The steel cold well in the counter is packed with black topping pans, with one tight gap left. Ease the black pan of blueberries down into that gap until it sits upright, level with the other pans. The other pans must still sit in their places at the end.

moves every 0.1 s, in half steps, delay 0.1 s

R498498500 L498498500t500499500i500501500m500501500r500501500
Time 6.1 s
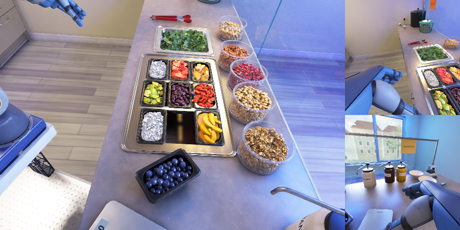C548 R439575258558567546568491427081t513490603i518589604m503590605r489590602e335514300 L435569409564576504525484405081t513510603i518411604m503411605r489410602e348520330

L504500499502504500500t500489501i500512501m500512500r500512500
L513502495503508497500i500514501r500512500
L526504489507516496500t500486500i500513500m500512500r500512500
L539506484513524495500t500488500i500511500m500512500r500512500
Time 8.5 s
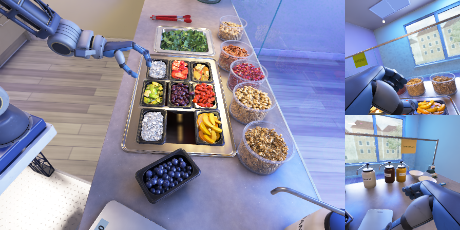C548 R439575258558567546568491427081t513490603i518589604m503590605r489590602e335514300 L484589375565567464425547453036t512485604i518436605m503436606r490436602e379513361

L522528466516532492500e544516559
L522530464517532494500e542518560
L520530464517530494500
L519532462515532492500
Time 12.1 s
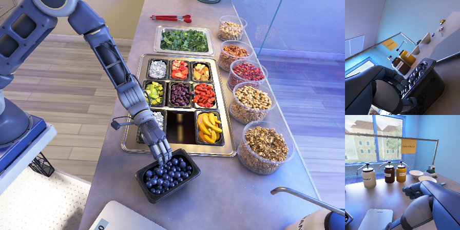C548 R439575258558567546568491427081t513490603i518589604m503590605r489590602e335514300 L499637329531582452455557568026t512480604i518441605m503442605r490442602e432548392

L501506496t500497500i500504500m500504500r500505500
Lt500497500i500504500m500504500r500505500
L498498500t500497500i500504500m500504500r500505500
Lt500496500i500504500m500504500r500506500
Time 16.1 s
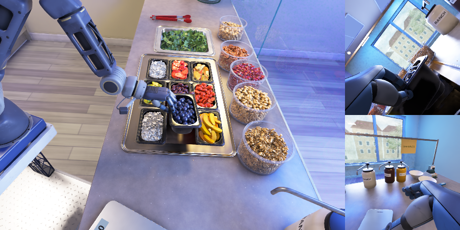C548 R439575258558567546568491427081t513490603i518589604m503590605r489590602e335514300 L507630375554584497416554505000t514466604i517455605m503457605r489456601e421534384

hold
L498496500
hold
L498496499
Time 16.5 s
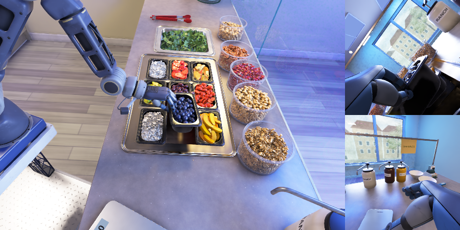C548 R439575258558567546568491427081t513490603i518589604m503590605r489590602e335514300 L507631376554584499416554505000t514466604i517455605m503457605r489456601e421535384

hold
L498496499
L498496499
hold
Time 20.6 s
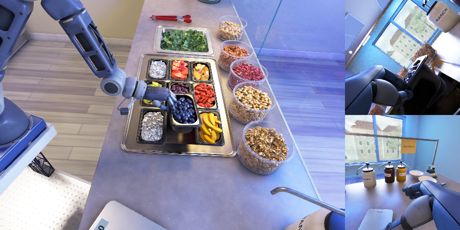C548 R439575258558567546568491427081t513490603i518589604m503590605r489590602e335514300 L507631376554584499416554505000t514466604i517455605m503457605r489456601e421535384

hold
hold
hold
hold
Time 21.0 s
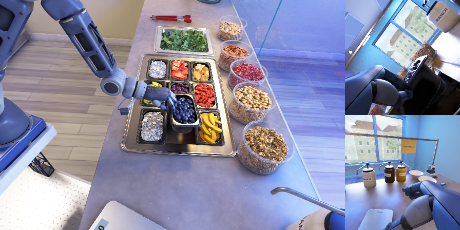C548 R439575258558567546568491427081t513490603i518589604m503590605r489590602e335514300 L507631376554584499416554505000t514466604i517455605m503457605r489456601e421535384

hold
hold
hold
hold
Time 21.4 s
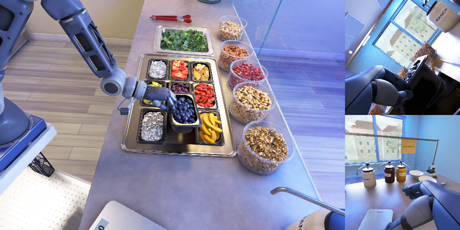C548 R439575258558567546568491427081t513490603i518589604m503590605r489590602e335514300 L507631376554584499416554505000t514466604i517455605m503457605r489456601e421535384

hold
hold
hold
hold
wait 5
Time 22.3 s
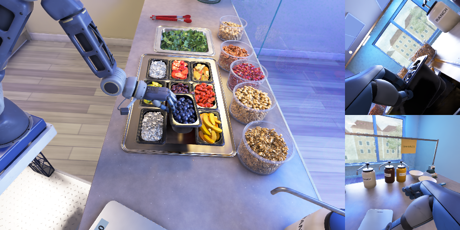C548 R439575258558567546568491427081t513490603i518589604m503590605r489590602e335514300 L507631376554584499416554505000t514466604i517455605m503457605r489456601e421535384

hold
hold
hold
hold
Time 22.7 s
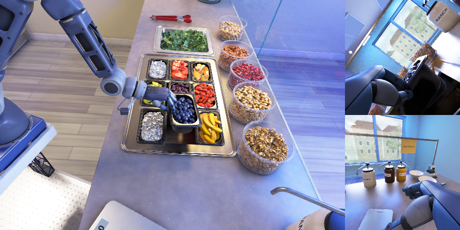C548 R439575258558567546568491427081t513490603i518589604m503590605r489590602e335514300 L507631376554584499416554505000t514466604i517455605m503457605r489456601e421535384

hold
hold
hold
hold
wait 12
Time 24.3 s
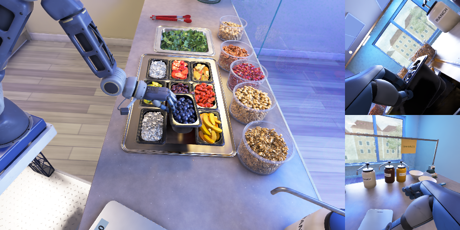C548 R439575258558567546568491427081t513490603i518589604m503590605r489590602e335514300 L507631376554584499416554505000t514466604i517455605m503457605r489456601e421535384

hold
hold
hold
hold
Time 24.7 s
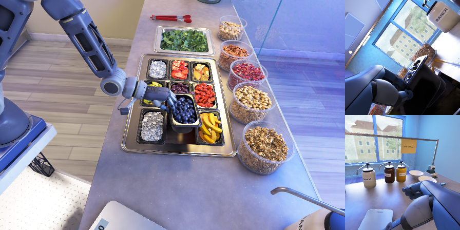C548 R439575258558567546568491427081t513490603i518589604m503590605r489590602e335514300 L507631376554584499416554505000t514466604i517455605m503457605r489456601e421535384

hold
hold
hold
hold
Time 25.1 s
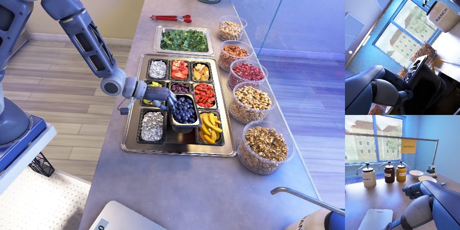C548 R439575258558567546568491427081t513490603i518589604m503590605r489590602e335514300 L507631376554584499416554505000t514466604i517455605m503457605r489456601e421535384

hold
hold
hold
hold
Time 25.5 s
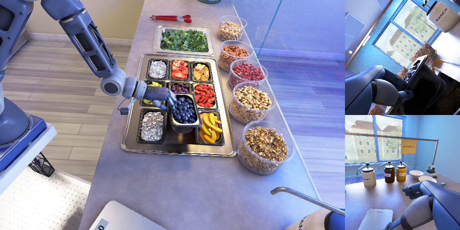C548 R439575258558567546568491427081t513490603i518589604m503590605r489590602e335514300 L507631376554584499416554505000t514466604i517455605m503457605r489456601e421535384

hold
hold
hold
hold
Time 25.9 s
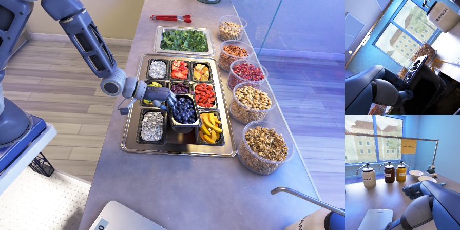C548 R439575258558567546568491427081t513490603i518589604m503590605r489590602e335514300 L507631376554584499416554505000t514466604i517455605m503457605r489456601e421535384

hold
hold
hold
hold
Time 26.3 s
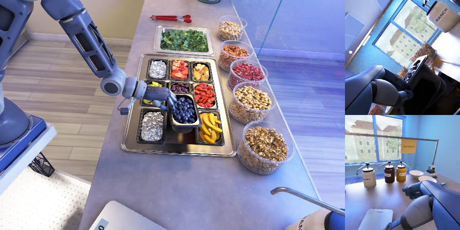C548 R439575258558567546568491427081t513490603i518589604m503590605r489590602e335514300 L507631376554584499416554505000t514466604i517455605m503457605r489456601e421535384

hold
hold
hold
hold
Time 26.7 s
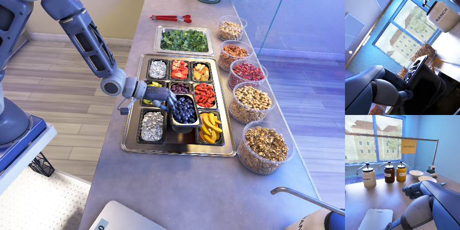C548 R439575258558567546568491427081t513490603i518589604m503590605r489590602e335514300 L507631376554584499416554505000t514466604i517455605m503457605r489456601e421535384

hold
hold
hold
hold
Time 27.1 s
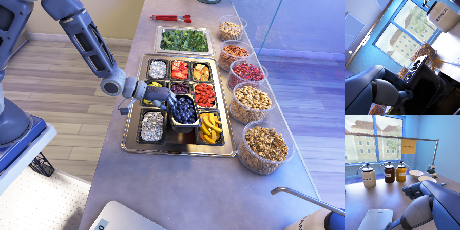C548 R439575258558567546568491427081t513490603i518589604m503590605r489590602e335514300 L507631376554584499416554505000t514466604i517455605m503457605r489456601e421535384

hold
hold
hold
hold
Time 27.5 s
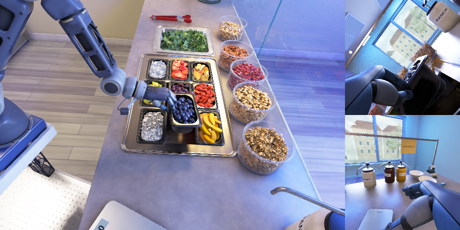C548 R439575258558567546568491427081t513490603i518589604m503590605r489590602e335514300 L507631376554584499416554505000t514466604i517455605m503457605r489456601e421535384

hold
hold
hold
hold
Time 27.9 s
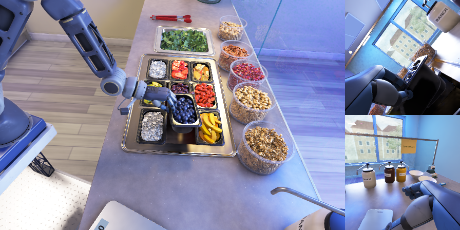C548 R439575258558567546568491427081t513490603i518589604m503590605r489590602e335514300 L507631376554584499416554505000t514466604i517455605m503457605r489456601e421535384

hold
hold
hold
hold
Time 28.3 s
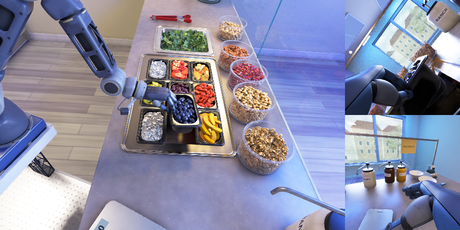C548 R439575258558567546568491427081t513490603i518589604m503590605r489590602e335514300 L507631376554584499416554505000t514466604i517455605m503457605r489456601e421535384

hold
hold
hold
hold
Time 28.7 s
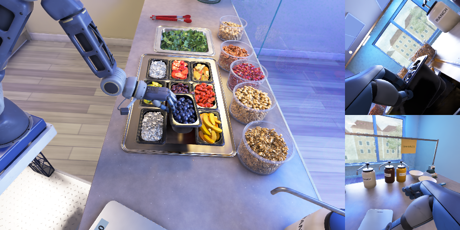C548 R439575258558567546568491427081t513490603i518589604m503590605r489590602e335514300 L507631376554584499416554505000t514466604i517455605m503457605r489456601e421535384

hold
hold
hold
hold
hold
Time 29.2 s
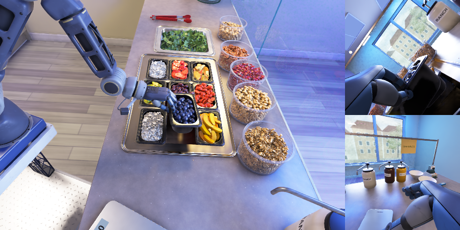C548 R439575258558567546568491427081t513490603i518589604m503590605r489590602e335514300 L507631376554584499416554505000t514466604i517455605m503457605r489456601e421535384

hold
hold
hold
hold
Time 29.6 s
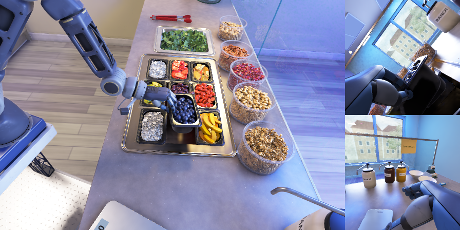C548 R439575258558567546568491427081t513490603i518589604m503590605r489590602e335514300 L507631376554584499416554505000t514466604i517455605m503457605r489456601e421535384

hold
hold
hold
hold
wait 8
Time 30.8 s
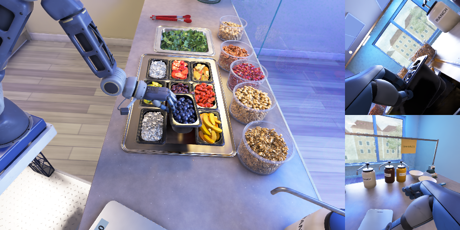C548 R439575258558567546568491427081t513490603i518589604m503590605r489590602e335514300 L507631376554584499416554505000t514466604i517455605m503457605r489456601e421535384

hold
hold
hold
hold
hold
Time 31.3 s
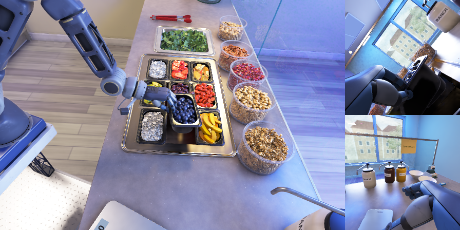C548 R439575258558567546568491427081t513490603i518589604m503590605r489590602e335514300 L507631376554584499416554505000t514466604i517455605m503457605r489456601e421535384

hold
hold
hold
hold
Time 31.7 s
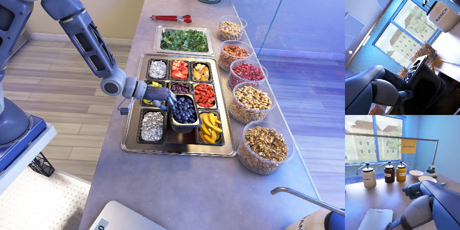C548 R439575258558567546568491427081t513490603i518589604m503590605r489590602e335514300 L507631376554584499416554505000t514466604i517455605m503457605r489456601e421535384

hold
hold
hold
hold
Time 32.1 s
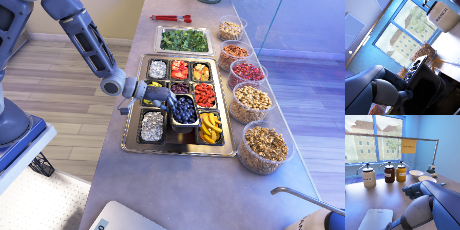C548 R439575258558567546568491427081t513490603i518589604m503590605r489590602e335514300 L507631376554584499416554505000t514466604i517455605m503457605r489456601e421535384

hold
hold
hold
hold
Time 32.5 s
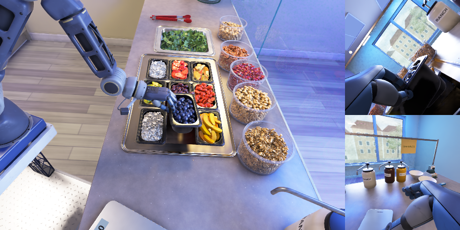C548 R439575258558567546568491427081t513490603i518589604m503590605r489590602e335514300 L507631376554584499416554505000t514466604i517455605m503457605r489456601e421535384

hold
hold
hold
hold
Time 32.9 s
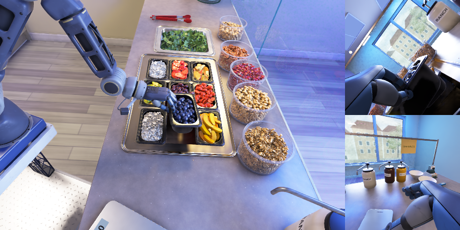C548 R439575258558567546568491427081t513490603i518589604m503590605r489590602e335514300 L507631376554584499416554505000t514466604i517455605m503457605r489456601e421535384

hold
hold
hold
hold
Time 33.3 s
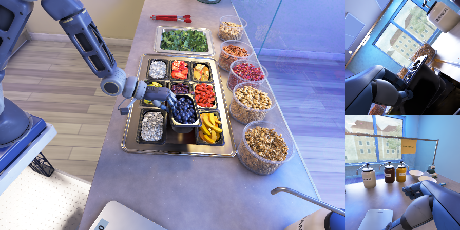C548 R439575258558567546568491427081t513490603i518589604m503590605r489590602e335514300 L507631376554584499416554505000t514466604i517455605m503457605r489456601e421535384

hold
hold
hold
hold
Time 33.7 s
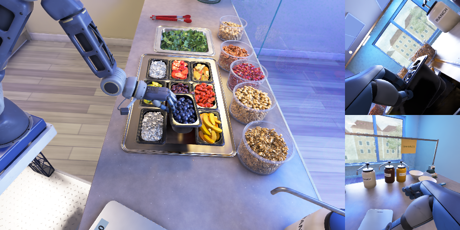C548 R439575258558567546568491427081t513490603i518589604m503590605r489590602e335514300 L507631376554584499416554505000t514466604i517455605m503457605r489456601e421535384

hold
hold
hold
hold
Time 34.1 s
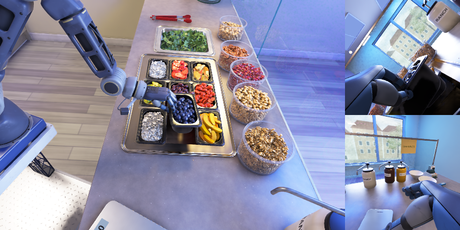C548 R439575258558567546568491427081t513490603i518589604m503590605r489590602e335514300 L507631376554584499416554505000t514466604i517455605m503457605r489456601e421535384

hold
hold
hold
hold
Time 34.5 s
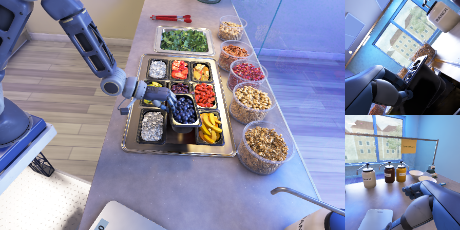C548 R439575258558567546568491427081t513490603i518589604m503590605r489590602e335514300 L507631376554584499416554505000t514466604i517455605m503457605r489456601e421535384

hold
hold
hold
hold
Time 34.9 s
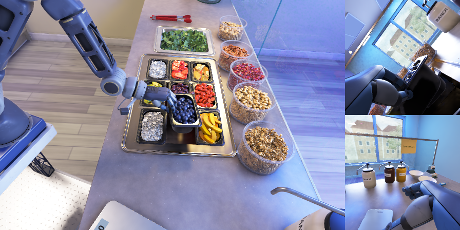C548 R439575258558567546568491427081t513490603i518589604m503590605r489590602e335514300 L507631376554584499416554505000t514466604i517455605m503457605r489456601e421535384

hold
hold
hold
hold
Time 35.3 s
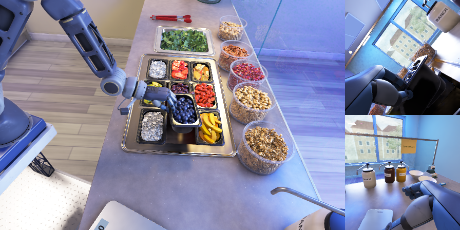C548 R439575258558567546568491427081t513490603i518589604m503590605r489590602e335514300 L507631376554584499416554505000t514466604i517455605m503457605r489456601e421535384

hold
hold
hold
hold
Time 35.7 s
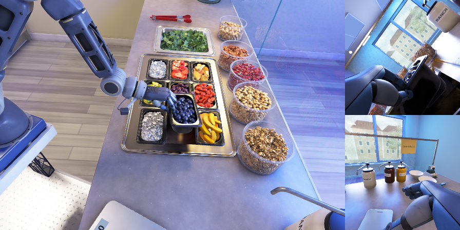C548 R439575258558567546568491427081t513490603i518589604m503590605r489590602e335514300 L507631376554584499416554505000t514466604i517455605m503457605r489456601e421535384

hold
hold
hold
hold
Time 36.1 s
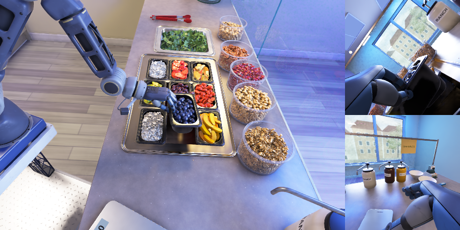C548 R439575258558567546568491427081t513490603i518589604m503590605r489590602e335514300 L507631376554584499416554505000t514466604i517455605m503457605r489456601e421535384

hold
hold
hold
hold
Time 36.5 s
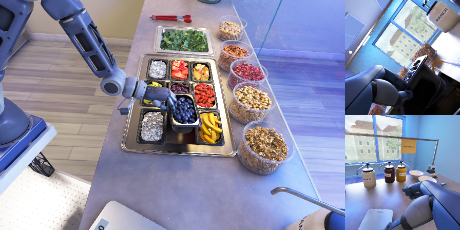C548 R439575258558567546568491427081t513490603i518589604m503590605r489590602e335514300 L507631376554584499416554505000t514466604i517455605m503457605r489456601e421535384

hold
hold
hold
hold
